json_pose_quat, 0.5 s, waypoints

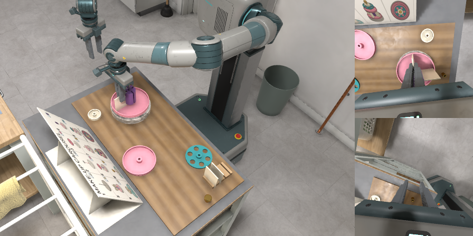R 627 -250 141, 0 0 -100, -96 -26 0, 40. L 671 36 120, 0 0 -100, 10 -100 0, 4. Base. Camera 1101 863 1175, -42 -45 -79, -78 62 6
{"right": {"position": [0.627, -0.250, 0.141], "rotation": [0.002, 0.795, -0.606, 0.000], "gripper": 0.040}, "left": {"position": [0.671, 0.036, 0.120], "rotation": [0.001, 0.999, 0.048, 0.000], "gripper": 0.004}, "base": [0.000, 0.000, 0.000]}

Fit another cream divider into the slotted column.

{"left": {"position": [0.672, 0.036, 0.134], "gripper": 0.020}}
